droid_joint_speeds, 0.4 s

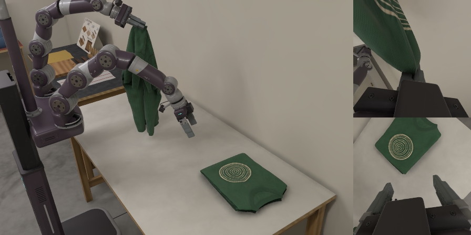R joints 41 42 4 79 1 33 -1, 495 -564 317, 29 -25 -92, -65 -76 0, 94. L joints -39 10 4 71 -1 33 130, 502 -166 695, 69 -54 -48, 68 25 69, 8. Torso joints 824. Base. Camera -229 -1668 1137, 44 75 -50, 84 -54 -6

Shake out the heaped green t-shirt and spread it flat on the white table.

[0.00, -0.01, 0.00, 0.01, 0.00, -0.01, 0.01, 0.00, -0.22, 0.27, 0.00, -0.22, 0.03, -0.04, 0.21, 0.95, 0.000, 0.000, 0.000, 0.000]
